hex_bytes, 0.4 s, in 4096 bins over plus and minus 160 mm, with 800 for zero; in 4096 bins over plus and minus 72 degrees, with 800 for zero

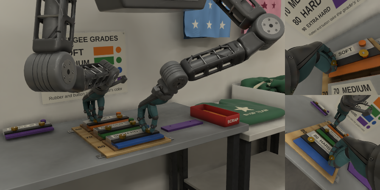R 11 335 1016, -1 100 0, -68 -1 73, 17, tips 15 31 124, 24 62 125, 7 65 125, -10 43 56. L -197 335 1160, -1 100 0, 70 0 -72, 17, tips 15 -30 124, 24 -63 125, 6 -61 124, -10 -40 61. Base. Camera 1236, -1 21 98, 100 3 0

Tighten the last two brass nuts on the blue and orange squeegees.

808808800807801560C487F576482181086881480787181A8008008008087F77FC7FE7FFAA7FC97FE77C7DC7F78527E680283C7EF8007F37DB800800800
